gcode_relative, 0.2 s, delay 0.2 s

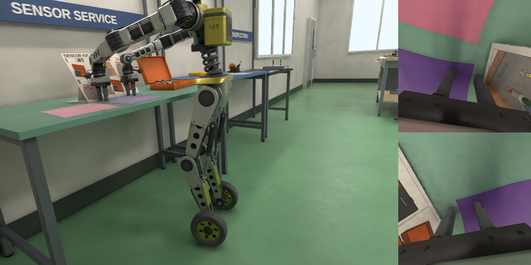R 504 -31 833, -3 1 -100, -97 25 3, 41. L 551 172 833, -3 1 -100, 97 -26 -3, 41. Base. Camera -379 1312 1011, 31 -91 -28, -95 -31 -5

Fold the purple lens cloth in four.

T1 G91 G1 X1.1 Y-0.4 Z-1.8
T2 G91 G1 X0.8 Y0.0 Z-3.7
